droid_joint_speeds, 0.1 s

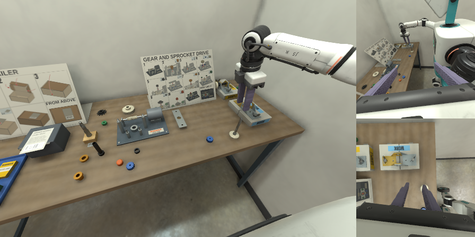R joints 100 57 -96 81 -94 99 123, 508 -437 1008, -3 -19 -98, -98 18 -1, 45. L joints 98 119 -62 124 -17 87 -53, 223 280 1244, 22 -86 -46, -97 -24 -2, 128. Torso joints 387. Base. Head -17 43. Camera 149 -25 1361, 69 -22 -69, -30 -95 0

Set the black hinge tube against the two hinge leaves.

[0.17, -0.33, -0.17, 0.79, -0.19, -0.05, -0.29, 0.65, -0.01, -0.02, 0.03, -0.01, 0.00, 0.00, 0.03, 0.00, -0.007, 0.000, 0.000, 0.00, 0.00, 0.00]
